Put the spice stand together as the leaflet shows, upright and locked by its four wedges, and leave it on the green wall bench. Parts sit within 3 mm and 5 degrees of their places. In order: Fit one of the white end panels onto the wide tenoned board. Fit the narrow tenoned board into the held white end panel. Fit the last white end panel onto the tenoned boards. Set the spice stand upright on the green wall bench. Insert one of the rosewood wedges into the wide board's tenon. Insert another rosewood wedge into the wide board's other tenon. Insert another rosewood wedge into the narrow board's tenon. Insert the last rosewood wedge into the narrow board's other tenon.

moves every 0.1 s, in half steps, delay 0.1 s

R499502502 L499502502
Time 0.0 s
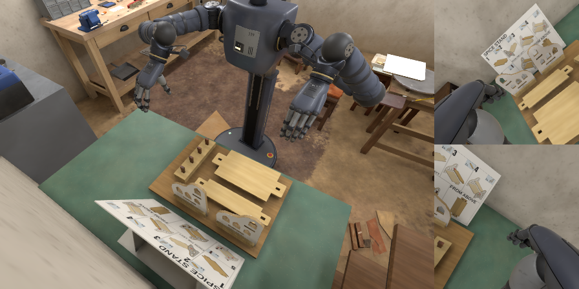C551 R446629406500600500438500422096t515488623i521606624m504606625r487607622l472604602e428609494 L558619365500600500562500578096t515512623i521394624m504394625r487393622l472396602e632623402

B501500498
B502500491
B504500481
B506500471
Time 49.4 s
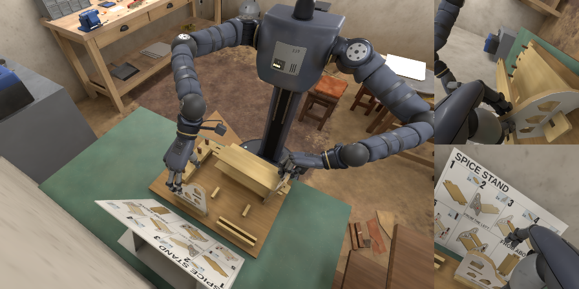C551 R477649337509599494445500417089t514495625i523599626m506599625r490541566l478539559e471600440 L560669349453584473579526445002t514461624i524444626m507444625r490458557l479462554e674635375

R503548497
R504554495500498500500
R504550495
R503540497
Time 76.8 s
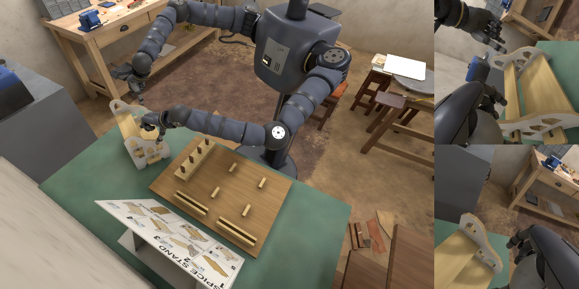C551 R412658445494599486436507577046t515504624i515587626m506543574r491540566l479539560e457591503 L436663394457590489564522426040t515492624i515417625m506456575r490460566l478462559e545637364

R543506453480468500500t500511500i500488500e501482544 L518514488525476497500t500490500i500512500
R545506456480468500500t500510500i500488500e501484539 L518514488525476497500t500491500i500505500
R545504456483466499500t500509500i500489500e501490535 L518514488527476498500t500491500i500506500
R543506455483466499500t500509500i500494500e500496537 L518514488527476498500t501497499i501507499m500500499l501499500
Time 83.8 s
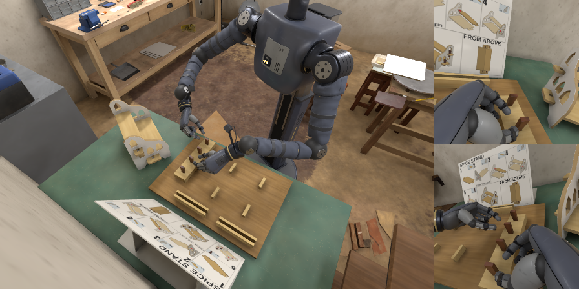C551 R481689416569557456446500416011t515528624i515565625m506544574r491540566l478539559e476659535 L479689381431557544554500584011t515471624i515435625m507456574r490460566l479461559e601686389

R520528482499502502500 L472526514
R517522485 L478522512
R511518489 L484516508
R505512493 L490510504
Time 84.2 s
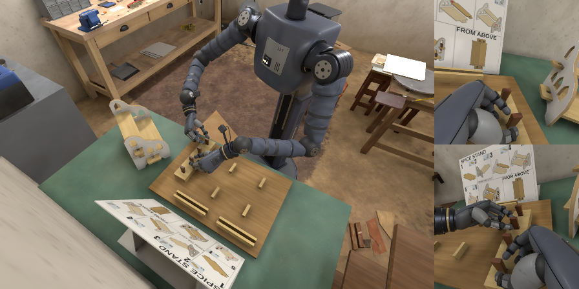C551 R486693413568557455445500416011t515528624i515565625m506544574r491540566l478539559e477662532 L474693384431557544554500584011t515471624i515435625m507456574r490460566l479461559e597687394

hold
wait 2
Rt500506500i500496500 Lt500495500i500504500
hold
Ri500496500 Li500504500
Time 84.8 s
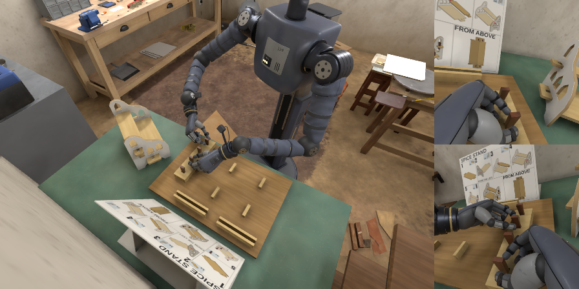C551 R487694412568557455445500416010t515529624i515564625m506544574r491540566l478539559e478663532 L474694385431557544554500584009t515470624i515436625m507456574r490460566l479461559e596687394

Rt500505500i500495500 Lt500496500i501505500
Rt500504500 Lt500496500
Rt500504500i501495500 Lt500496500i501505500
Rt500501500i500497500 Lt500496500i500505500
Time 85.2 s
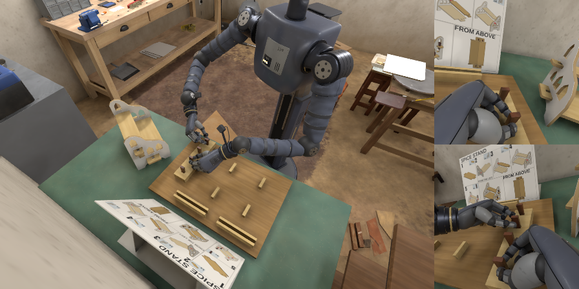C551 R486694412568557455445500416000t515536625i516558626m506544574r491540566l478539559e478663532 L474694385431557544554500584001t515465624i516442626m507456574r490460566l479461559e596687394

Rt501505498i501494498m500500499 Lt500497499i500503499
Rt501511496i502490496m500500497r500500497l501500498 Lt500492497i501508497m500500498r500500498l500500498
Rt501515494i502487494 Lt501487495i502513495m500500497r500500497
Rt501514495m500500497r500500497l501500497 Lt501487495i502513495m500500497r500500497l501500497
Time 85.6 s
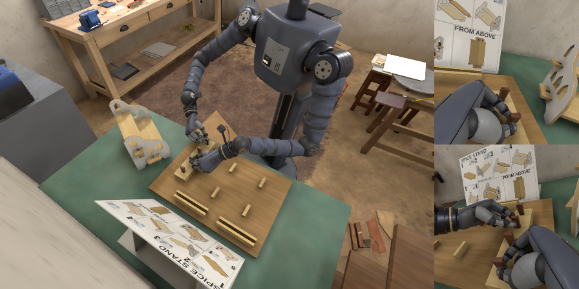C551 R486694412568557455445500416000t515537624i516556625m506544573r491540565l479539559e478663532 L474694385431557544554500584000t515464624i516443626m507456574r490460566l479461559e596687394

Ri502487495m500500497r500500497 Lt502486495i503514494m500500497r500500497
Rm500500497l500500498 Lm500500497r500500497l501499498
Rm500500497r499500497l500500498 Li502514495m500500497r500500497l501499498
Lm500500497r500500497l500500498
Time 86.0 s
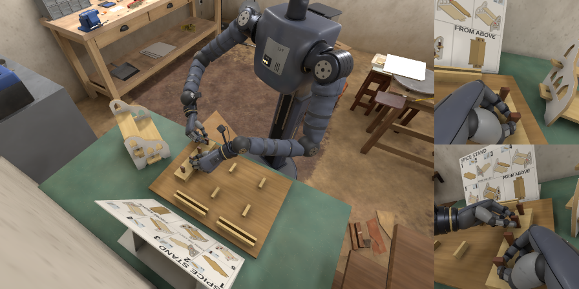C551 R486694412568557455445500416000t515538624i516556625m506544569r491540561l479539556e478663532 L474694385431557544554500584000t515463624i517444625m507456570r490460562l479460556e596687394

Rm500500497r500501497l500501498 Ll501502500
hold
Rm500500497r500501498l500501498
Ll501501501
Rm500501498r499501499l500501498
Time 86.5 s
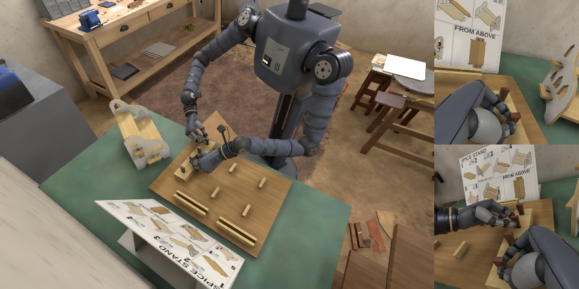C551 R486694412568557455445500416000t515538624i516556625m506544565r490541557l478541553e478663532 L474694385431557544554500584000t515463624i516444625m507456567r490460559l480462555e596687394

Lt501486496
hold
Rm500500499r500501499
hold
hold
Rl501499501
Rr500501500
hold
Rl501499501
hold
Rl501499501
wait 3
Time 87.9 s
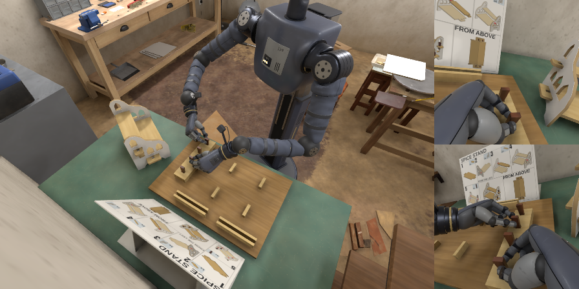C551 R486694412568557455445500416000t515538624i516556625m506545563r490543557l479540552e478663532 L474694385431557544554500584000t515462624i516444626m507456567r490460559l480462555e596687394

R496490498 L496492498
R496476498 L496476498
R496466500 L498464499
R496458500 L496456498
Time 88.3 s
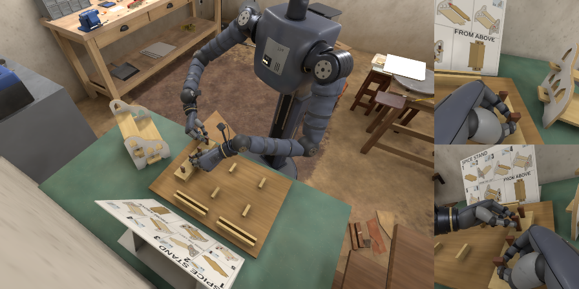C551 R487690412568557455445500416000t515538624i516556625m506545563r490543557l479540552e477662532 L474690385431557544554501584000t515462624i516444626m507456567r490460559l480462555e595687394

R490444502 L489442500500504500500e490492478
R482438512500502500500 L478438500499508497500
R457458536497506503500 L451460497495518496500
R432484558494510504500 L425486497492530494500
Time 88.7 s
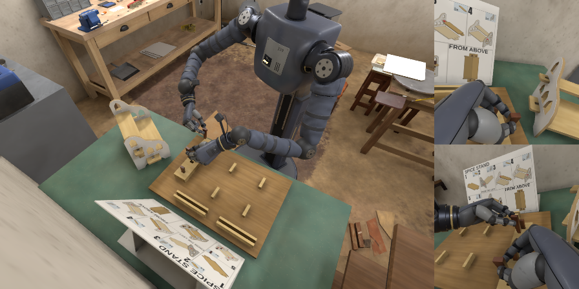C551 R484677414567558454444499417000t515538624i516556625m506545563r490543557l479540552e474657534 L471677385433558546557501582000t515462624i516444626m507456567r490460559l480462555e590685389

R421498571492512503500 L415502497490534498500
R418502572491512505500 L416506498489534506500
R420504573491510505500 L427508498491530516500
R421504571491510505500 L439510496494526526500
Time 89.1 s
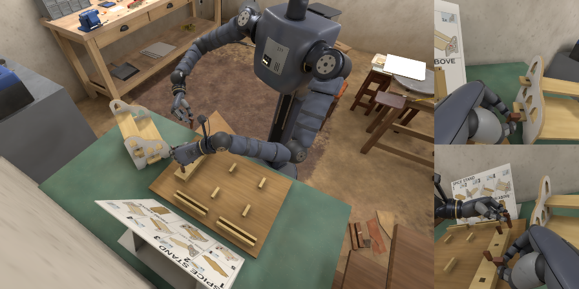C551 R467676430560557445437492423000t515538624i516556625m506545563r490543557l479540552e476652548 L454677385445561557575508565000t515462624i516444626m507456567r490460559l480462555e575676378

R421504571493512506500 L445512497495524528500
R419504570493512506500e524476556 L445512497494522530500
R419504570491512505500 L444518498495518528500
R418504572491512505500 L446526504497514523500
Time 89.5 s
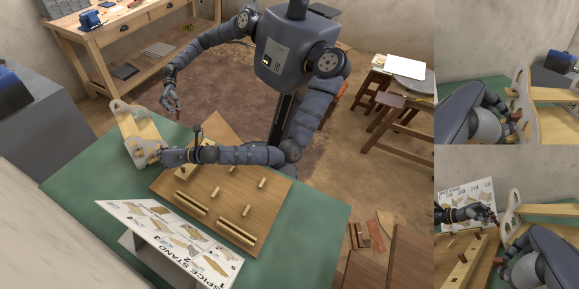C551 R450676445553556436431485429000t515538624i516556625m506545563r490543557l479540552e481650558 L443678386444553564582527550000t515462624i516444626m507456567r490460559l480462555e568670373

R420506573494512504500 L456528512498508514500
R419504570494512504500 L470528514
R419504568493512506500 L484522506
R417504565491512505500e513498516
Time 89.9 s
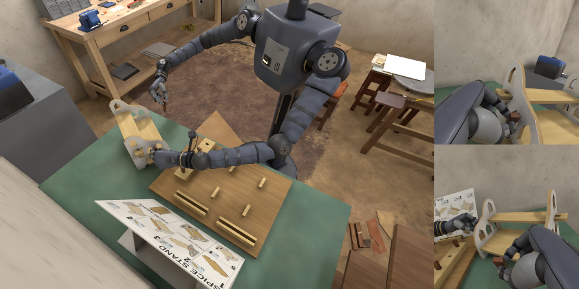C551 R433676461545554429426478437000t515538624i516556625m506545563r490543557l479540552e484650562 L435682389443548566582534546000t515462624i516444626m507456567r490460559l480462555e559669380

R408506548491514505500
R402508528491514507500 L495506496
R399512499492514508500
R399514473493514506500
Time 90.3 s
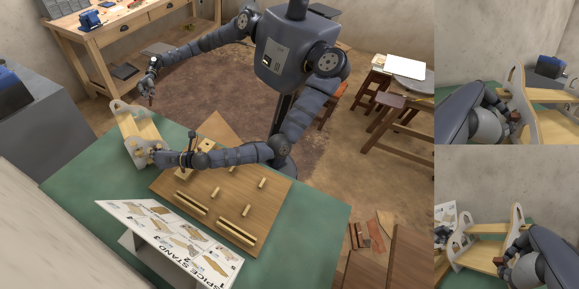C551 R413676470535551421421471446000t515538624i516556625m506545563r490543557l479540552e483653557 L435682389443548566582534546000t515462624i516444626m507456567r490460559l480462555e558669380

R413520455494512504500
R430526449496510505500
R462530456
R487528469500504500500
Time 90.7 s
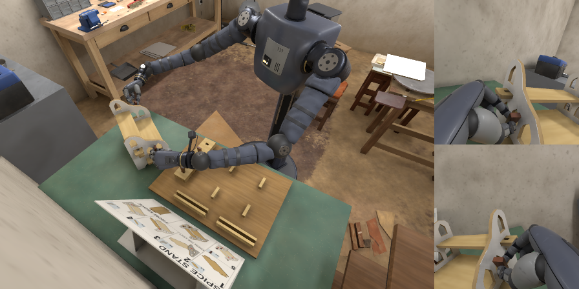C551 R397679460527549417419466453000t515538624i516556625m506545563r490543557l479540552e474657538 L435682389443548566582534546000t515462624i516444626m507456567r490460559l480462555e559669380

R498520484
hold
R494506498
hold
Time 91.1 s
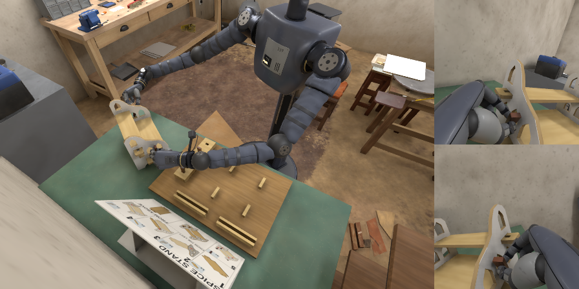C551 R397682457526548417418466454000t515538624i516556625m506545563r490543557l479540552e474658534 L435682389443548566582534546000t515462624i516444626m507456567r490460559l480462555e559669380

hold
hold
R494508498498504499500 L490510498503498499500
R494514493497508497500 L486516498504494500500
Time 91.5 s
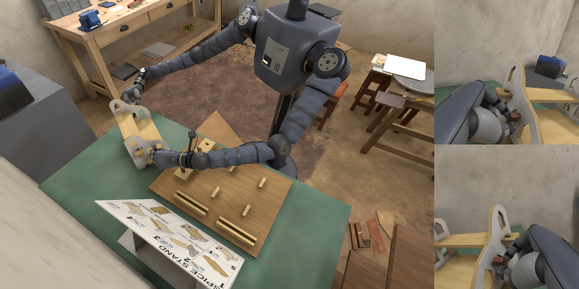C551 R397682457526548417418466454000t515538624i516556625m506545563r490543557l479540553e474658534 L435682389443548566582534546000t515462624i516444626m507456567r490460559l480462555e559669380

R495516491497508497500e518508529 L484518498506492500500
R495516491497508497500 L486520498507494499500
R494516493497508497500 L490518498503496499500
R494516493 L494516498
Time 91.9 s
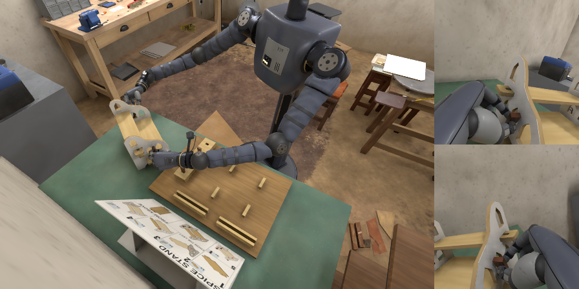C551 R397684456522546414414467460000t515538624i516556625m506545563r490543557l479540553e476660534 L433685390440546566580531551000t515462624i516444626m507456567r490460559l480462555e557670383

R497512497501502498500 L499512497
R499510502 L499510497
R502508505 L501510498501500498500
R502508505 L501510498
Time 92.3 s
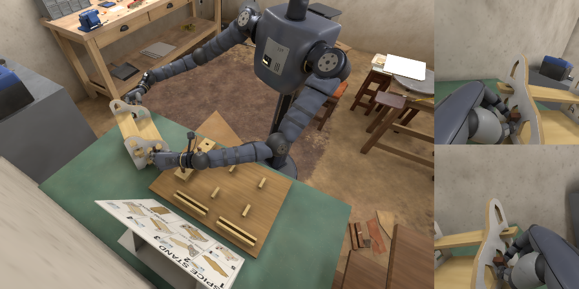C551 R398686455521546414413468462000t515538624i516556625m506545563r490543557l479540553e477661535 L434686390440546565580532552000t515462624i516444626m507456567r490460559l480462555e558671383

R497508501502500496500 L495510496504500495500e517496479
R494506498503500493500 L492510494506500492500e510490476
R491506496506500492500 L489508491505500489500
R489506495506500490500 L489508491505500489500
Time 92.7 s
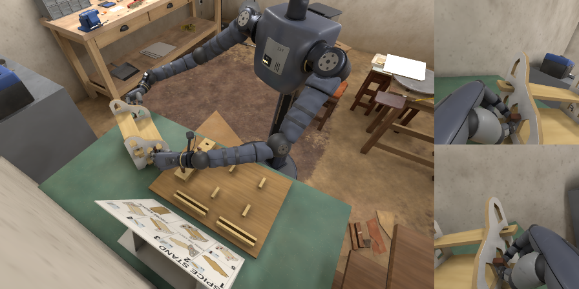C551 R398686456523546414412471461000t514538624i516556625m506545563r490543557l479540553e477660536 L434686390442547566581527553000t514463624i516444626m507456567r490460559l480462555e558669381

R489506495507500488500 L489508491506500490500
R488504497507500488500 L489506491506500490500
R488506497506500490500 L488508493505500489500
R489506495506500490500 L489508491505500489500
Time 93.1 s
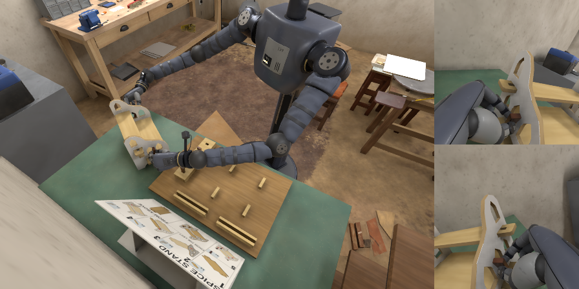C551 R397686455527549417410481460000t514538624i516556625m506545563r490543557l479540553e474657535 L433686390445548568583518554000t514463624i516444625m507456567r490460559l480462555e556666379

R489506495506500490500 L489508491506500490500
R488508497506500490500 L489510491507500488500
R486510496506500490500 L488510493505500489500
R486510496507500488500 L486510492505500489500
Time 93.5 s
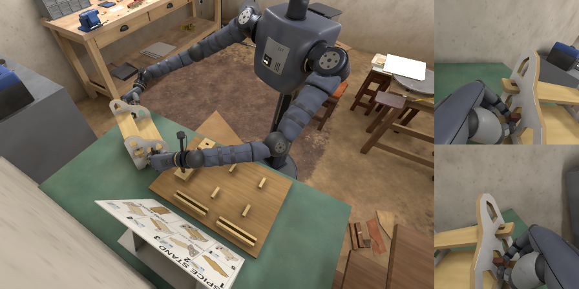C551 R396686455531550419409489459000t514538624i516556625m506545563r490543557l479540553e472655534 L432686389449549571584508554000t514463624i516444625m507456567r490460559l480462555e554664378

R487510495507500488500 L486510492506500490500
R486510496506502490500 L487510490506500490500
R487512495504502491500 L488514493504500491500
R489516495503500493500 L490518494503500493500
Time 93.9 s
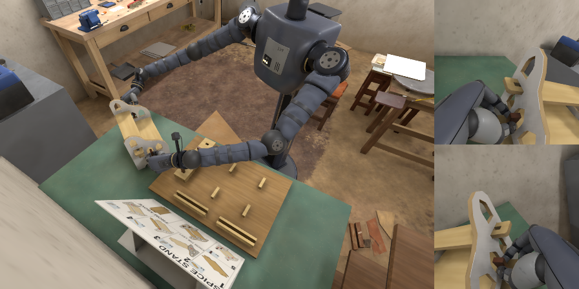C551 R395688454534551421409499459000t514538624i516556625m506545563r490543557l479540553e469652532 L431687388453550573584500555000t515463624i516444626m507456567r490460559l480462555e551661378

R492522494 L489524495
R493526497503500499500 L491526496501500498500
R493522497502500496500 L491522496501500498500
R493516497 L492516494501500498500
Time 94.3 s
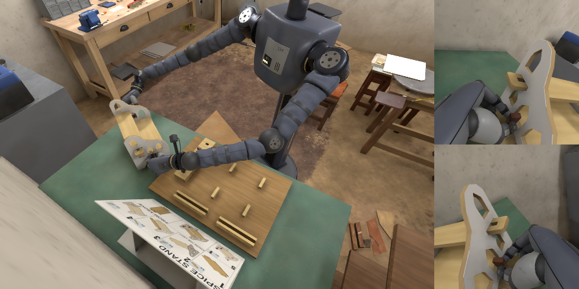C551 R394691453536551422409502459000t515538624i516556625m506545563r490543557l479540553e468652528 L430691389454550573584497554000t515463624i516444625m507456567r490460559l480462555e548660379

R490514498503500499500 L492514494502500496500
R490514498503500497500 L492516494
hold
hold
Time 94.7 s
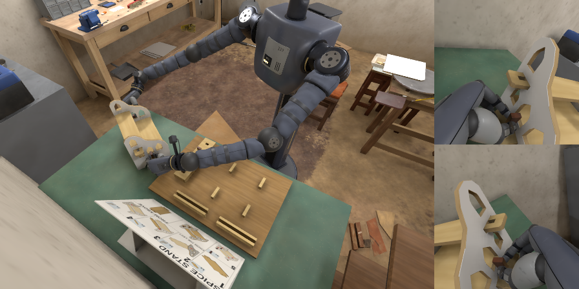C551 R394692453537551423409505459000t515538624i516556625m506545563r490543557l479540553e468651526 L430692389455550574584495554000t515463624i516444625m507456567r490460559l480462555e547660380

hold
Rt501510497i502490497l500499501 Lt501489497i502510497l500501500
Rt500503499i500497499 Lt500496499i500504499l500501500
Rt500499500i500501500l500501500 Lt500501500i500499500l500499500
Rt500498500i500502500l500501500 Lt500502500i500498500l500499500
Rt500497500i500503500 Lt500503500i500497500
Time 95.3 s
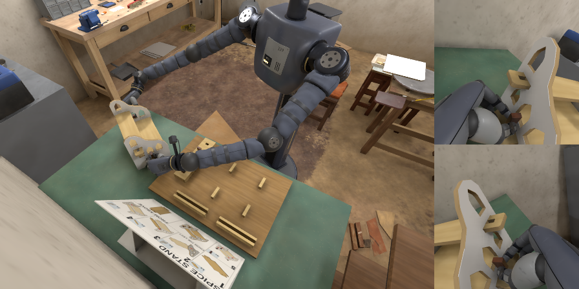C551 R394693453537551423409505459000t515536624i516558625m506545563r490543556l479539553e468651526 L430692388455550574584495554000t515465625i516443626m507456567r490460559l479462555e547660380

Rt500496500i499504500 Lt500504500i499496500l501500500
Rt500495500i499505500m500499505r500498504l501499502 Lt500506500i499494500m500500502r500500502l501500502
Rm500499504r500499504l501498503 Lt500504500
Rm500499507r500498506l501500505 Lm500500502r500499504
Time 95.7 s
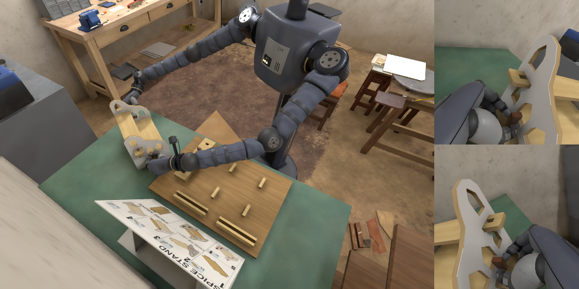C551 R394693453537551423409505459007t515531624i515562625m507544565r490542559l479539554e468651526 L430693389455550574584495554008t515470625i515438626m507456568r490460560l479462556e547660380

Ri500501500r500500504l500501503 Lm500500502r500500504l500500501
Rm500501504l500501503 Lm500500502r500500504
Rm500500502r500500502 Lm500500502l500499501
Rm500500502 Lm500500502
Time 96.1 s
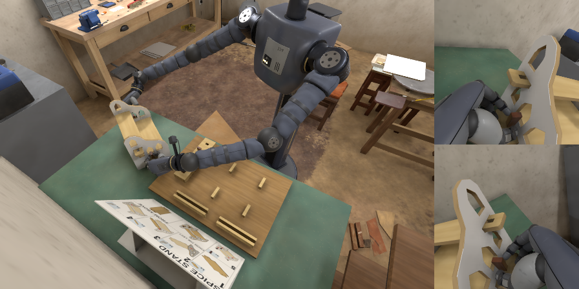C551 R394693453537551423409505459009t515530624i515564625m507544571r490542563l479539558e468651526 L430693389455550574584495554010t515471625i515436626m507456571r490460565l479462557e547660380

R491504501m500500502 L494506493m499500502l500499501
R490502504m500500502r500499501 L496504490m499500502r500500501
R482494516 L502496479m500500502l500500501
R482484527r500499501 L513488469
R499460534501496503500 L539480458498492499500m500500501
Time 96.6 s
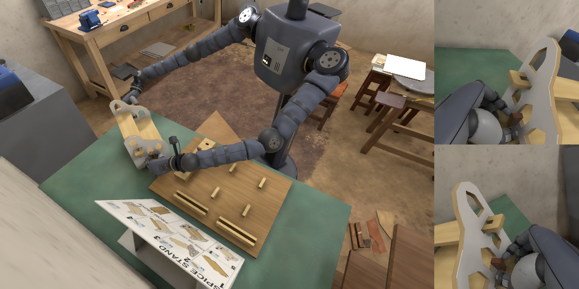C551 R393692454538551423409505459009t515530624i515564625m507544573r490540565l479539559e467651526 L431691387455550574584495554010t515471625i515436626m506456573r490460566l479461559e548660379

R520436534503492503500e516476606 L565476453496482498500
R542418529503488503500e521464617 L587476458494474498500
R560414517504486506500e525458612 L596476467494468500500
R571422501506484507500e526456598 L596476468493464501500
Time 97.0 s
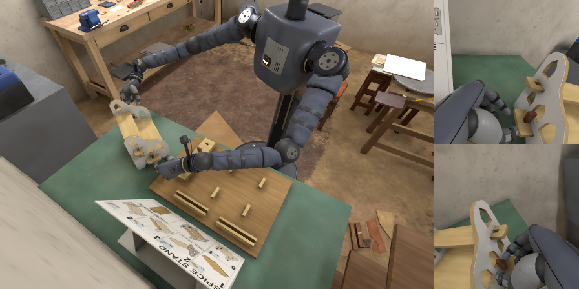C551 R398678462540553426411504455009t515530624i515564625m507544574r490540566l479539559e469646541 L444686378448554566577496564010t515471625i515436626m506456574r490460566l479462559e566664368

R575434486504482506500e523456579 L593480465494464500500
R580458460504482506500 L586500465494470500500
R580480438506482507500 L576522469496478500500
R580496423505482504500 L551534476
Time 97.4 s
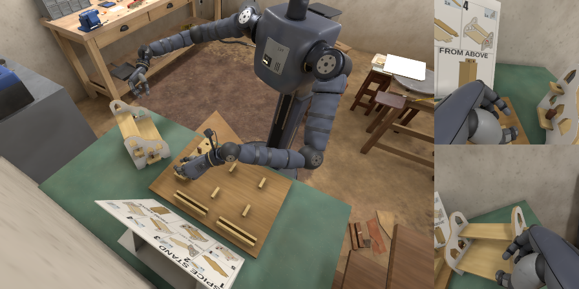C551 R415664459545559433417501445009t515530624i515564625m507544574r490540566l479539559e472639554 L464683371433557548558500581010t515471625i515436626m506456574r490460566l479462559e588673369

R575506419505484504500 L528534484
R575512419504486506500 L510524491501500498500
R574512421504486506500
R574510421504486506500e489498480
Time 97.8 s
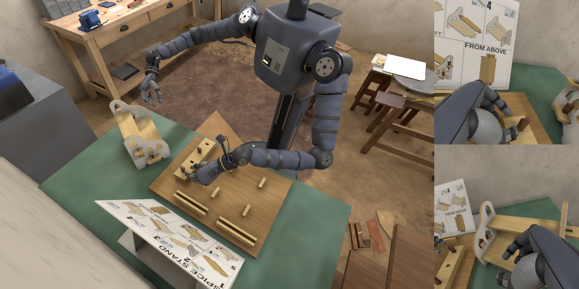C551 R433664443550563441424500435009t515530624i515564625m507544574r490540566l479539559e471640551 L473688367431557544554501584010t515471625i515436626m506456574r490460566l479462559e597675370

R575510419504486506500e486498472
R575510419505486504500
R575512419507486505500
R575512419506486507500
